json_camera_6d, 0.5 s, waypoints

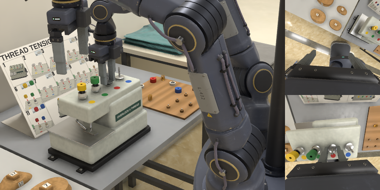R -108 -51 1485, 3 90 43, 59 -37 72, 29. L -154 -81 1051, 3 90 43, 28 -42 86, 110. Base. Camera 808, -3 -90 -43
{"right": {"position": [-0.108, -0.051, 1.485], "rotation": [-0.809, -0.233, 0.540, 0.587, -0.366, 0.722], "gripper": 0.029}, "left": {"position": [-0.154, -0.081, 1.051], "rotation": [-0.959, -0.093, 0.268, 0.282, -0.425, 0.860], "gripper": 0.110}, "base": [0.000, 0.000, 0.000]}

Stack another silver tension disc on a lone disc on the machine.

{"right": {"position": [-0.108, -0.050, 1.486], "rotation": [-0.809, -0.234, 0.539, 0.587, -0.366, 0.722], "gripper": 0.040}, "left": {"position": [-0.154, -0.081, 1.051], "rotation": [-0.959, -0.094, 0.268, 0.282, -0.425, 0.860], "gripper": 0.110}, "base": [0.000, 0.000, 0.000]}
